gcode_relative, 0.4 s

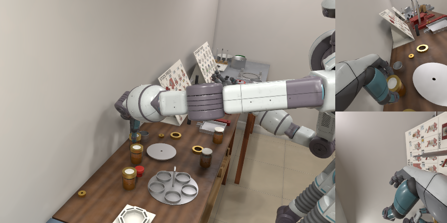R 530 -359 300, 25 67 70, 94 -35 1, 80, tips 21 8 153, 34 109 154, 9 108 154. L 854 87 83, -2 -3 -100, -38 93 -2, 53, tips 23 -19 154, 34 -95 154, 9 -91 154. Base. Camera 307 1305 862, 27 -86 -43, -94 -33 7

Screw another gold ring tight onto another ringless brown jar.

T1 G91 G1 X0.0 Y0.0 Z0.0 A0.0 B0.0 C0.0 S80.1
T2 G91 G1 X0.0 Y0.0 Z0.0 A0.0 B0.0 C0.0 S73.2
T2 M100 (thumb) -2.3 8.6 0.0
T2 M100 (index) -0.8 -10.7 0.0
T2 M100 (middle) 0.0 -14.1 0.2
